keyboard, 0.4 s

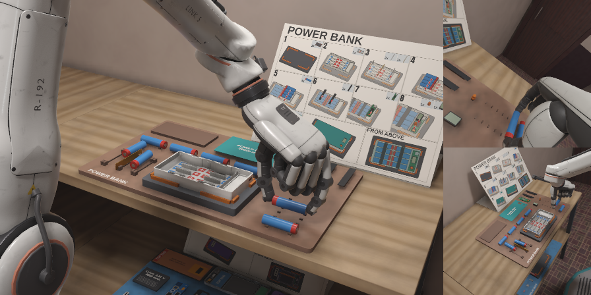R 143 473 801, 0 100 0, 87 0 -48, 38, tips 21 26 177, 21 108 178, 9 64 89, -14 61 79, -31 59 72. Camera 527, 2 43 90, 100 -4 0

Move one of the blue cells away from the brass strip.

> f9 x15
